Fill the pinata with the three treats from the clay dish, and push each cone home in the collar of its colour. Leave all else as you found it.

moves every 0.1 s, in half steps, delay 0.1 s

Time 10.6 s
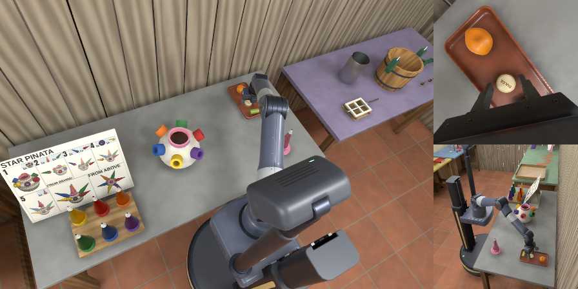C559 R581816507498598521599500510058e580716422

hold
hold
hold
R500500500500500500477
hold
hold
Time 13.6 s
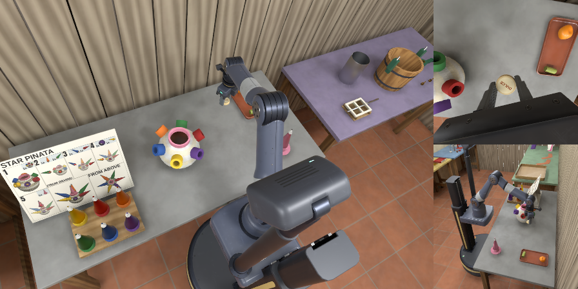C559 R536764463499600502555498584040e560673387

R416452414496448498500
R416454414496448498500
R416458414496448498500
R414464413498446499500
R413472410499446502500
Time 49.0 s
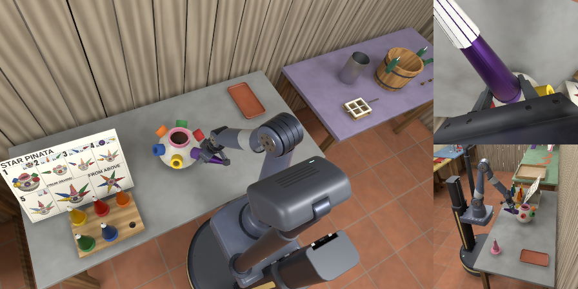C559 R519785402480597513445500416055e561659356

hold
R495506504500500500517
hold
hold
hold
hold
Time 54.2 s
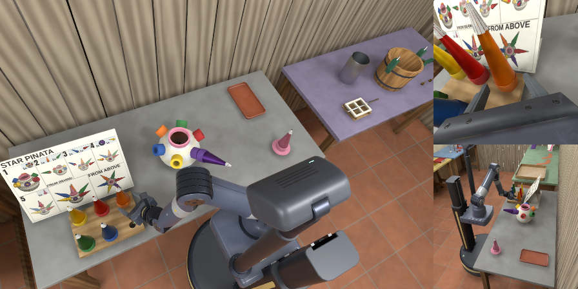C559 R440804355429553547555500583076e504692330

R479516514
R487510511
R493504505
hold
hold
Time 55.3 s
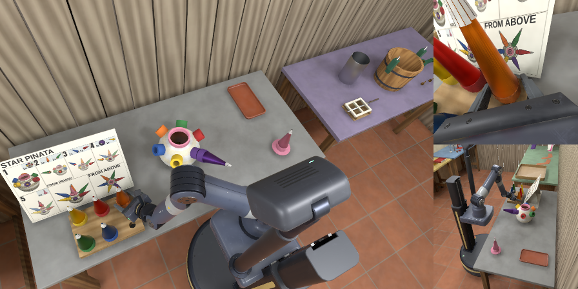C559 R435807358429553547555500583056e502695332

hold
hold
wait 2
R502478501
R502456501
R503442504501502498500
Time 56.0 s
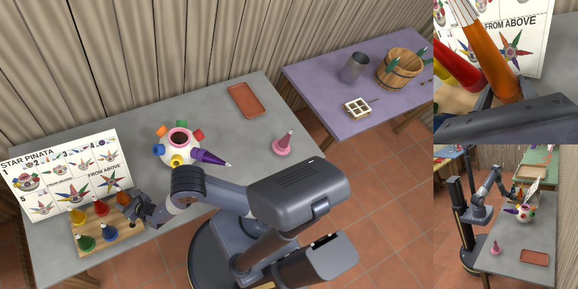C559 R435804358429553547555501583054e505691332

R503434511502504496500
R510424537506510492500
R517424567509520487500
R524432589510526480500
R528448598510528476500
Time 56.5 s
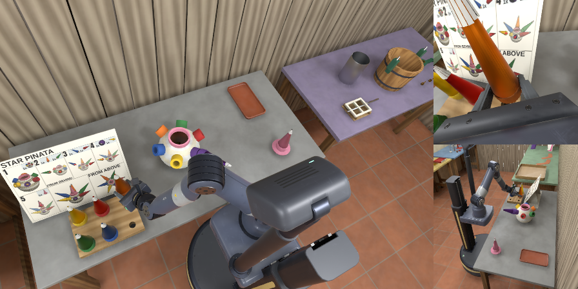C559 R438785369439555556563492577054e517678336

R529460605507530472500
R532466609505530469500
R535472608498528465500
R535476608492526462500
R532482609484522460500
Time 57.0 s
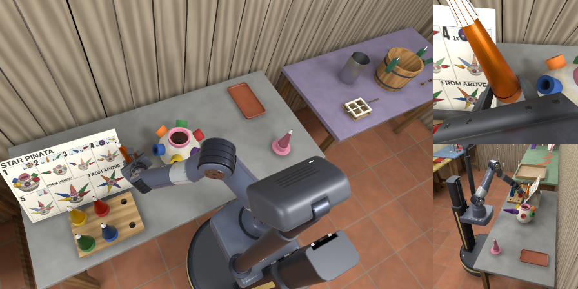C559 R446774398473567570576469558054e521676347

R527486609478520460500
R522490601472514463500
R516496591467508467500
R509500579466504474500
R505502570465500480500
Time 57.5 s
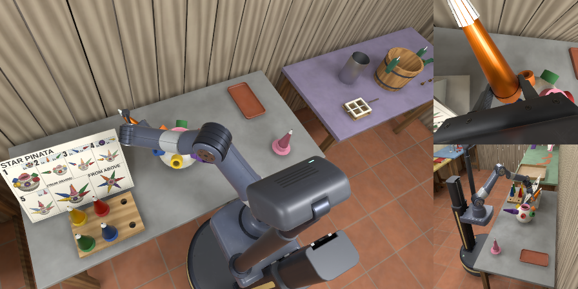C559 R452771426508585552571458557054e516686365

R498504560467498485500
R494506555469496491500
R491510549473494495500
R493512544473492500500
R505524534471490503500
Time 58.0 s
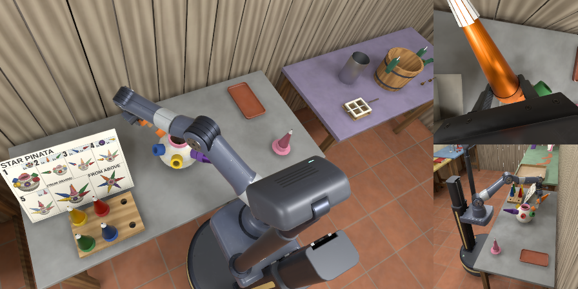C559 R451773441517595525565471570054e510705381

R516532526471490503500
R522528509481494502500
R524520492491498500500
R523512487
R517510489
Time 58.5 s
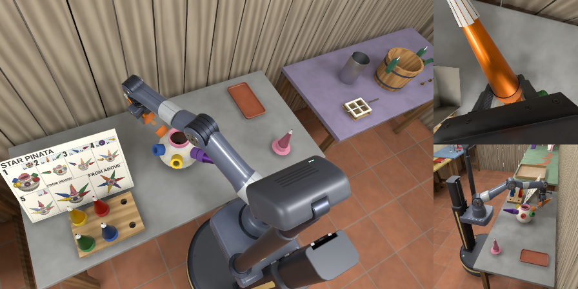C559 R455780444514599508561485578054e512708387

R510504494
hold
R503500499
hold
hold
hold
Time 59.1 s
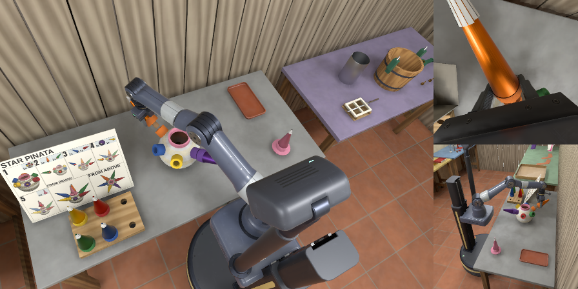C559 R457781443514599508561485578054e513706386

hold
hold
R501500498
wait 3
R505502496
R507504490
R513508489
R517510489
R520512488
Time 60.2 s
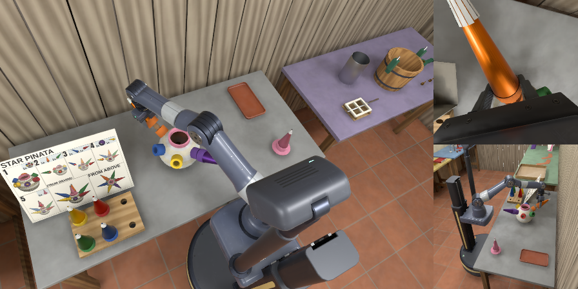C559 R459782441514599508561485578054e515702385

R521512486
R521512486
R516510490
R511508492
R507506495
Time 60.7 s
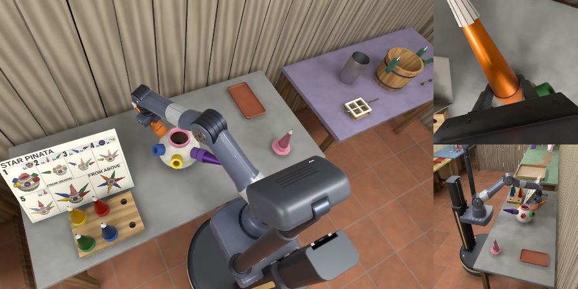C559 R463785438514599508561485578054e517697383

hold
hold
hold
R506504496498500499518
hold
hold
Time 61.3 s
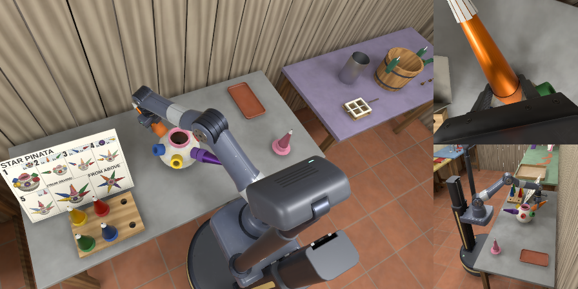C559 R464786438514599508560485578067e517697383

hold
hold
hold
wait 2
R497478496500500500504
R494454495
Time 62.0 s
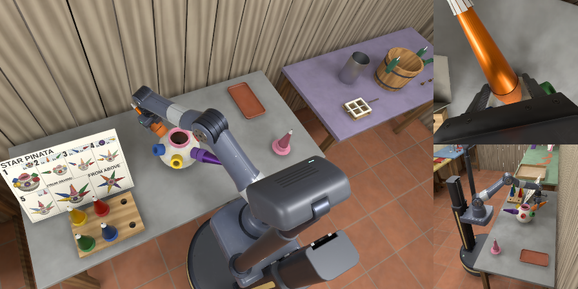C559 R464784437514599508561485578074e517696383

R494442495
R492442489497498501500
R482438466491484509500
R468438439483468520500
R464462412476454530500
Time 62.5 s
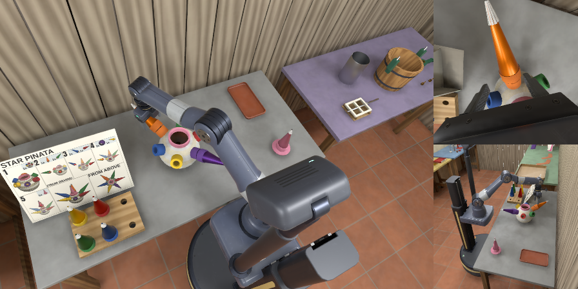C559 R459767430506600502551495586076e521689378

R463492393471444539500
R462512382473442544500
R463522380477442549500
R462530377482444553500
R461536374485446555500
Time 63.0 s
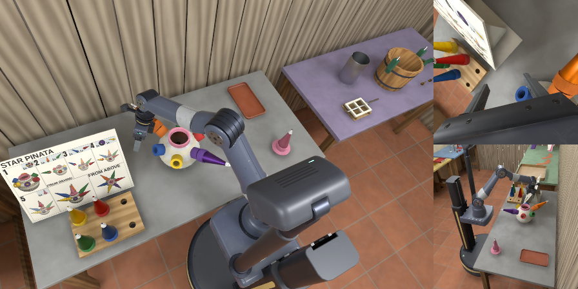C559 R448770398470592474495525597076e527678370

R459540378492450554500
R456544385499456554500
R451552389505462552500
R448560395508468547500
R446566407509478536500
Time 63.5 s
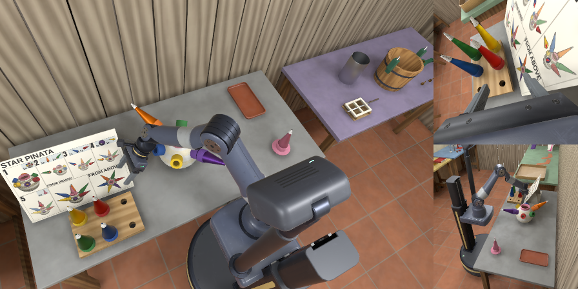C559 R435782367445572457448510585076e521681364

R444568422510484525500
R452560444
R465546464502498505500
R483524485
R496508495
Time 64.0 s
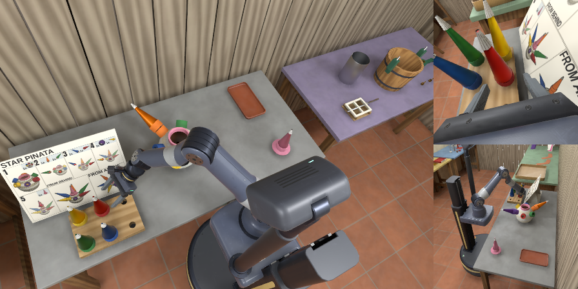C559 R423796354440567456441500581076e509691360

hold
hold
hold
R495516488
R486530475500498500500
R477536470
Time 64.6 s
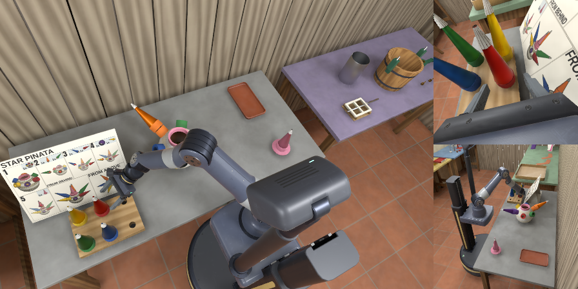C559 R422799351440567456441500581076e507694359

R473538473
R474534476
R476528481
R483520485
R489514490
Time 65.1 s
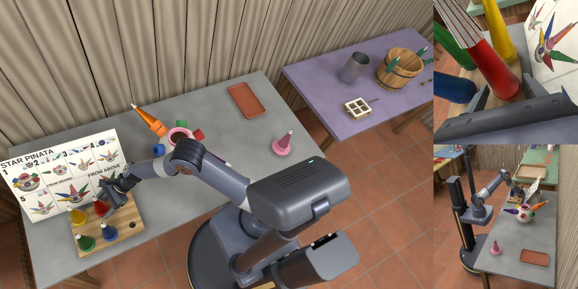C559 R415808345440567456441500580076e500702356

R493506496
hold
hold
R503500499
R503500499500500500464
hold
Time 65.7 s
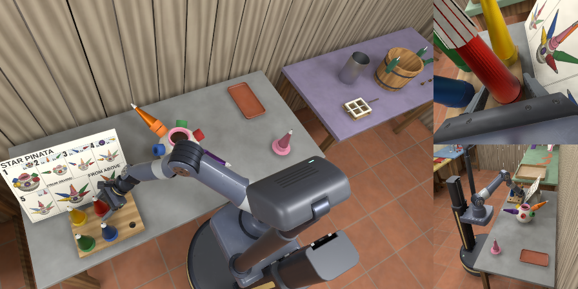C559 R414809344440567456441500580075e500703356

hold
hold
hold
hold
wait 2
R502478501
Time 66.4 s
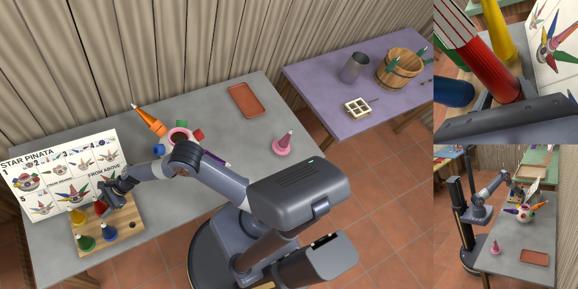C559 R414809344440567456441500580055e500703356

R502454501
R504438502498502499500
R510434507496504495500
R529422526487516486500
R552416547478530477500
